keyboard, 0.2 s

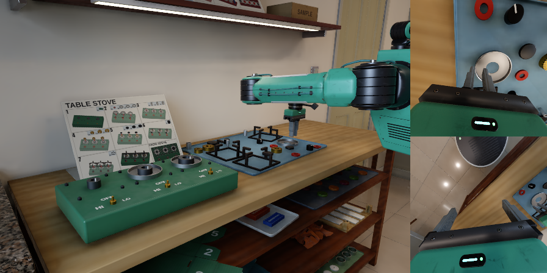R 777 86 1221, 0 100 0, -100 0 -8, 110. L 425 333 1382, -1 100 0, -77 -1 -64, 18. Base. Camera 381, 0 24 97, 100 0 0

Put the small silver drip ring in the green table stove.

L> d5 f6 w4
